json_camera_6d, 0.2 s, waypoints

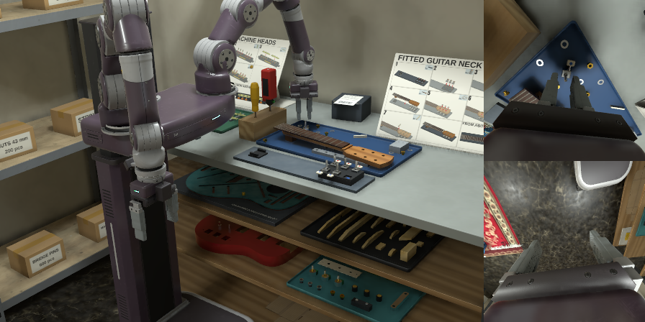R -199 150 1428, 5 92 39, 61 -33 72, 94. L 222 -163 2181, 5 92 38, 100 -5 -3, 26. Base. Camera 767, -5 -92 -39
{"right": {"position": [-0.199, 0.150, 1.428], "rotation": [-0.793, -0.202, 0.575, 0.608, -0.334, 0.721], "gripper": 0.094}, "left": {"position": [0.222, -0.163, 2.181], "rotation": [0.007, -0.385, 0.923, 0.999, -0.046, -0.027], "gripper": 0.026}, "base": [0.000, 0.000, 0.000]}

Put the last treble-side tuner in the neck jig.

{"right": {"position": [-0.199, 0.150, 1.428], "rotation": [-0.793, -0.201, 0.575, 0.608, -0.334, 0.720], "gripper": 0.094}, "left": {"position": [0.223, -0.163, 2.181], "rotation": [0.006, -0.386, 0.922, 0.999, -0.046, -0.026], "gripper": 0.026}, "base": [0.000, 0.000, 0.000]}
